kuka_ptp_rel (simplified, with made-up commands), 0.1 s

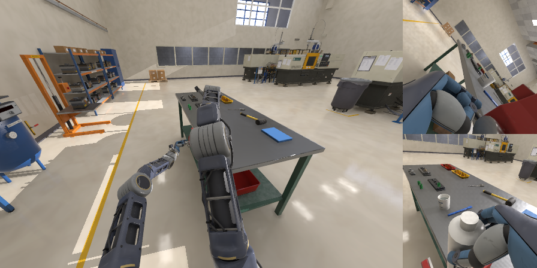R joints -3 37 -33 53 25 41 48, 910 -275 293, 56 34 -75, 52 -85 0, 45, tips 13 9 105, 17 67 105, 3 67 105, -11 63 102. L joints 2 83 41 46 -64 -34 119, 980 -156 37, 23 -95 23, -97 -20 12, 0, tips 18 -37 68, 15 -35 102, 5 -37 62, -9 -34 55. Torso joints 458. Camera 149 -26 574, 83 -25 -50, -29 -96 0

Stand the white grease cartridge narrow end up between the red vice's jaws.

R: PTP_REL {A1 -0.29, A2 1.03, A3 -0.39, A4 -1.40, A5 -0.31, A6 0.38, A7 1.20}
R: GRIP(30.6)
L: PTP_REL {A1 1.92, A2 -0.83, A3 0.57, A4 6.54, A5 3.92, A6 -2.64, A7 -6.17}
L: SET_index({index_x -0.5, index_y -2.5, index_z 0.7})
